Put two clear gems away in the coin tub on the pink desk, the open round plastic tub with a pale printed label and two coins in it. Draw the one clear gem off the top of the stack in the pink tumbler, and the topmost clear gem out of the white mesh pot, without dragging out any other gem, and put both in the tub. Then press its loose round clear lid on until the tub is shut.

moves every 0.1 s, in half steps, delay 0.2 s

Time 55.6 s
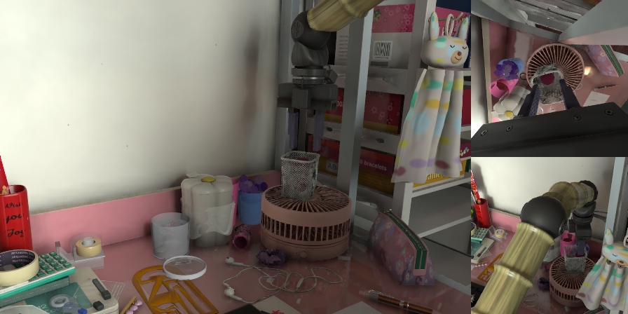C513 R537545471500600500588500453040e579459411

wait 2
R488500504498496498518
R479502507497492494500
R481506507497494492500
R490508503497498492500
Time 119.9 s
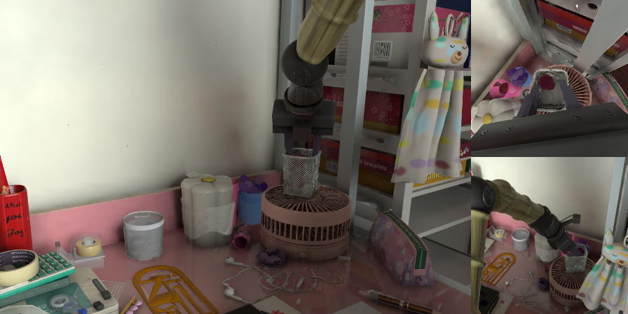C513 R535545470511580559598500482041e556449381

R494494572500522498500e506544560
R495498581500524500500
R495498581502524500500
R492498578502524500500
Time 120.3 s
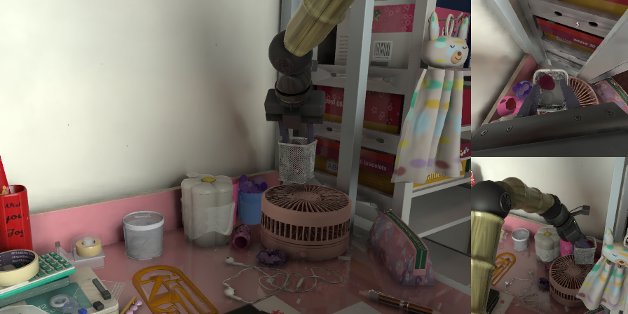C513 R535543484520580556594499467041e557458392

R493500568500522500500
R496500559500518502500
R497500549502514502500
R496510533502510500500
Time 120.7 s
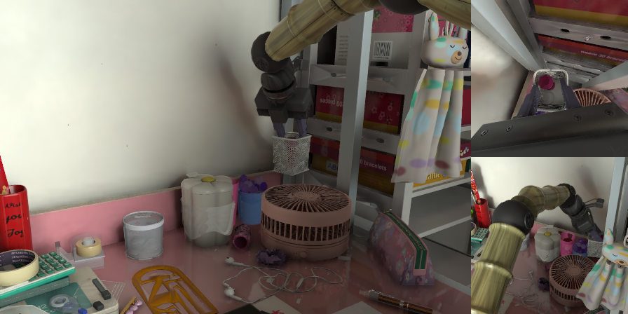C513 R534544499530580552587499451041e558476405

R496520519502506500500
R497514508
hold
R500498500
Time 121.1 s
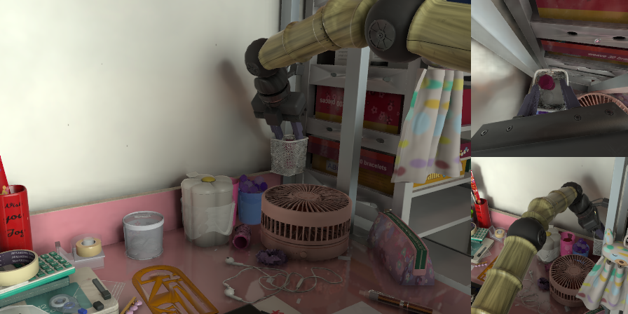C513 R534547504532580551585499447041e558488410

hold
hold
hold
hold
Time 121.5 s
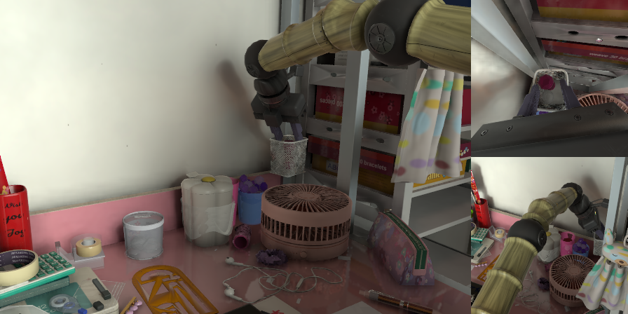C513 R534547504532580551585500447041e558488410

hold
hold
R500496498
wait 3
R502514500
